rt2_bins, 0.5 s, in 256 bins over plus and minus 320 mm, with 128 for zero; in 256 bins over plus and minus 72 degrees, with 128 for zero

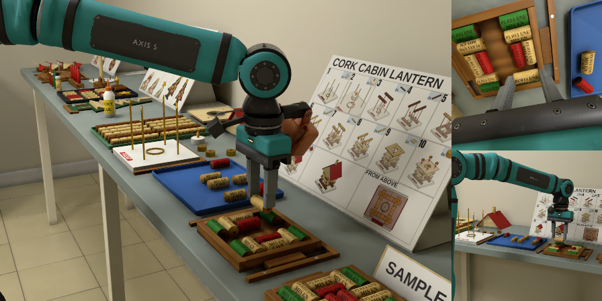R 554 -323 62, 0 1 -100, 6 100 1, 43. Camera 49 -1037 431, 49 81 -31, 86 -52 0

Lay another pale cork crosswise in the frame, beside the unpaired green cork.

0 128 128 119 128 128 128 162
